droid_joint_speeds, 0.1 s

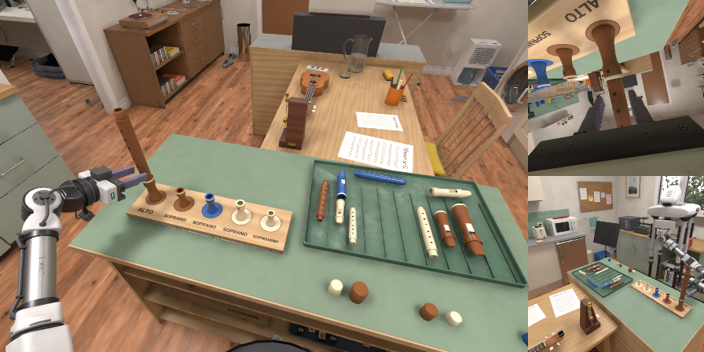R joints -90 57 63 78 -108 -63 60, 768 388 148, 83 -44 -34, 47 88 1, 43. Torso joints 669. Base. Camera 253 4 645, 72 3 -69, 5 -100 0

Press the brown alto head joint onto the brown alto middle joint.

[-0.45, -0.14, 0.23, 0.78, 0.23, 0.07, -0.16, 0.58, 0.001, 0.000, 0.000, 0.00]
